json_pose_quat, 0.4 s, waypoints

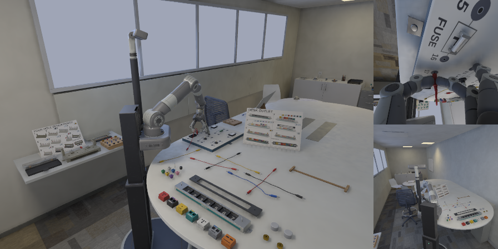R 395 362 47, -16 -55 -82, 86 -48 15, 3, tips 0 -16 158, 30 95 176, 0 11 161, -30 95 176. Base. Camera 197 -1453 798, 5 94 -35, 100 -7 -2
{"arm": {"position": [0.395, 0.362, 0.047], "rotation": [0.208, 0.833, 0.465, -0.215], "gripper": 0.003, "thumb": [0.000, -0.016, 0.158], "index": [0.030, 0.095, 0.176], "middle": [0.000, 0.011, 0.161], "ring": [-0.030, 0.095, 0.176]}, "base": [0.000, 0.000, 0.000]}

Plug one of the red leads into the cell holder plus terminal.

{"arm": {"position": [0.396, 0.361, 0.050], "rotation": [0.182, 0.844, 0.473, -0.176], "gripper": 0.001, "thumb": [0.000, -0.017, 0.158], "index": [0.030, 0.095, 0.177], "middle": [0.000, 0.012, 0.161], "ring": [-0.030, 0.094, 0.176]}}
